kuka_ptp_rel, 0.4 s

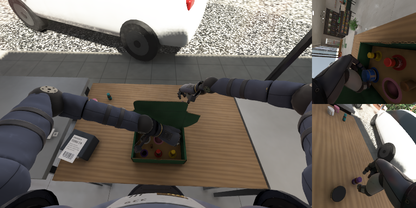R joints 75 38 -110 78 82 -23 2, 602 -161 76, 0 0 -100, 73 68 0, 21, tips 15 21 125, 15 72 126, 6 43 74, -10 41 66, -21 39 60. L joints 69 21 -116 103 49 -19 -29, 376 -83 62, 43 -26 -87, 53 85 1, 21, tips 15 -20 125, 15 -68 125, 7 -44 63, -10 -42 56, -22 -41 51. Torso joints 804. Base. Head 0 54. Camera 123 0 706, 58 0 -81, 0 -100 0

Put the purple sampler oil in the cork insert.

R: PTP_REL {A1 -2.61, A2 -1.34, A3 0.41, A4 -3.07, A5 1.14, A6 1.63, A7 -2.51}
R: GRIP(13.1)
R: SET_thumb({thumb_x 0.1, thumb_y 2.7, thumb_z 0.4})
R: SET_index({index_x 0.1, index_y -3.4, index_z 0.4})
R: SET_ring({ring_x 0.0, ring_y 0.0, ring_z 0.9})
R: SET_little({little_x 0.7, little_y 0.0, little_z -0.2})
L: PTP_REL {A1 -1.13, A2 -0.68, A3 -0.47, A4 -1.85, A5 -0.42, A6 0.89, A7 -0.45}
L: GRIP(6.3)
